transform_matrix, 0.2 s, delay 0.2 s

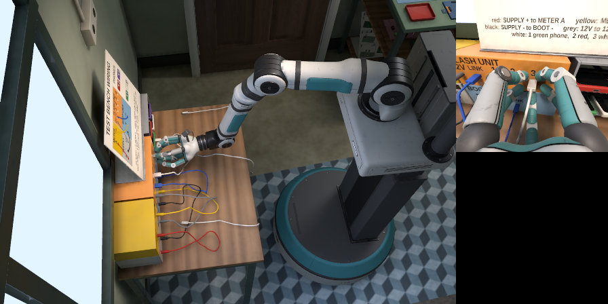R 800 -63 909, 98 16 -7, 4 -60 -80, 31, tips 0 -23 146, 22 -7 146, 14 19 147, -14 19 146, -22 -7 146. Base. Camera 626 781 2360, -5 -49 -87, -99 11 0
matrix: 0.172 0.042 0.984 0.800 -0.786 -0.597 0.163 -0.063 0.594 -0.802 -0.070 0.909; gripper: 0.031; thumb: 0.000 -0.023 0.146; index: 0.022 -0.007 0.146; middle: 0.014 0.019 0.147; ring: -0.014 0.019 0.146; little: -0.022 -0.007 0.146
base: 0.000 0.000 0.000

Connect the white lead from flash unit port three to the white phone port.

matrix: 0.207 -0.008 0.978 0.754 -0.789 -0.592 0.162 -0.081 0.578 -0.806 -0.129 0.930; gripper: 0.050; thumb: 0.000 -0.035 0.146; index: 0.032 -0.010 0.146; middle: 0.021 0.028 0.147; ring: -0.021 0.028 0.146; little: -0.033 -0.011 0.146
